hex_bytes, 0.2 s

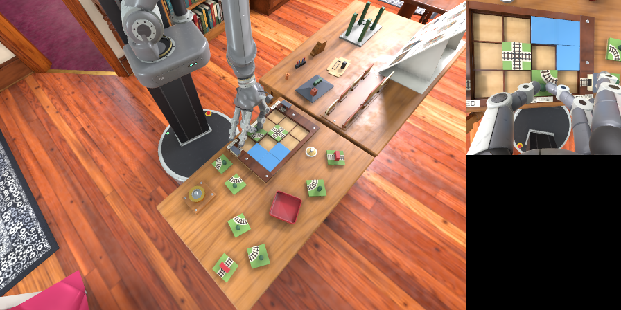R 27 703 477, 16 91 -38, -75 -14 -65, 9, tips 0 -18 175, 30 107 171, 0 14 177, -30 107 171. Base. Camera 753, -8 89 45, 100 9 0

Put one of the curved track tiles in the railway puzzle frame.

7DF80080A800800800FFF800800800800800800800800800800800800800800800
